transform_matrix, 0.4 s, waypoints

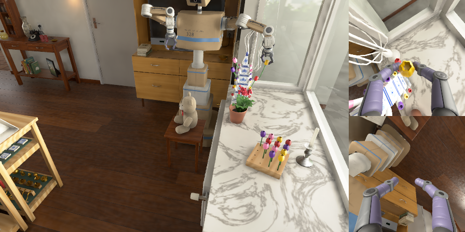R 245 -207 434, -15 -5 -99, 62 -78 -5, 36, tips 0 -27 146, 0 26 147. L 257 619 373, -47 12 -87, 45 88 -12, 21, tips 0 19 145, 0 -19 146. Base. Camera 2222 413 1110, -79 -24 -56, -28 96 -2
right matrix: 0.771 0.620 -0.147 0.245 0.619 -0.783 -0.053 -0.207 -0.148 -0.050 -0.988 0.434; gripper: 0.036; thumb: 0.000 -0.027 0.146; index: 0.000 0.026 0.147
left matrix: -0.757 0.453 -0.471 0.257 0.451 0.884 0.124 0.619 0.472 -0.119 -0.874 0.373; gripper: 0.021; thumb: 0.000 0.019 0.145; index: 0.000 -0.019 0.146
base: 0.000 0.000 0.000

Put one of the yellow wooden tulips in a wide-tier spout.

right matrix: 0.771 0.620 -0.147 0.245 0.619 -0.783 -0.054 -0.207 -0.148 -0.049 -0.988 0.434
left matrix: -0.801 0.399 -0.446 0.201 0.492 0.863 -0.111 0.584 0.340 -0.308 -0.888 0.317; gripper: 0.006; thumb: 0.000 0.010 0.142; index: 0.000 -0.005 0.141
